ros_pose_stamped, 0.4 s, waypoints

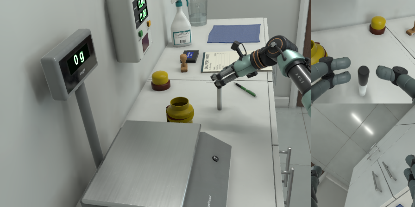R 657 -237 144, 0 0 -100, 0 100 0, 126, tips 0 -75 146, 12 74 147, -12 74 147. L 567 453 132, 77 38 -51, 43 -90 -2, 34, tips 0 27 130, 12 -25 131, -12 -25 131. Camera -214 1089 653, 77 -38 -52, -51 -85 -12
right_pose: {position: {x: 0.6565, y: -0.2369, z: 0.1443}, orientation: {x: 0.000, y: -1.000, z: 0.001, w: 0.001}}
right_gripper: {position: 0.1261}
right_thumb: {thumb_x: 0.0000, thumb_y: -0.0749, thumb_z: 0.1456}
right_index: {index_x: 0.0115, index_y: 0.0736, index_z: 0.1467}
right_middle: {middle_x: -0.0115, middle_y: 0.0736, middle_z: 0.1467}
left_pose: {position: {x: 0.5674, y: 0.4525, z: 0.1318}, orientation: {x: -0.850, y: -0.185, z: -0.480, w: 0.118}}
left_gripper: {position: 0.0345}
left_thumb: {thumb_x: 0.0000, thumb_y: 0.0267, thumb_z: 0.1298}
left_index: {index_x: 0.0115, index_y: -0.0250, index_z: 0.1307}
left_middle: {middle_x: -0.0115, middle_y: -0.0248, middle_z: 0.1306}

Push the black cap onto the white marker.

right_pose: {position: {x: 0.6565, y: -0.2368, z: 0.1443}, orientation: {x: 0.000, y: -1.000, z: 0.001, w: 0.001}}
left_pose: {position: {x: 0.5772, y: 0.4366, z: 0.1578}, orientation: {x: -0.838, y: -0.184, z: -0.501, w: 0.114}}
left_gripper: {position: 0.0342}
left_thumb: {thumb_x: 0.0000, thumb_y: 0.0268, thumb_z: 0.1302}
left_index: {index_x: 0.0115, index_y: -0.0246, index_z: 0.1306}
left_middle: {middle_x: -0.0115, middle_y: -0.0246, middle_z: 0.1305}
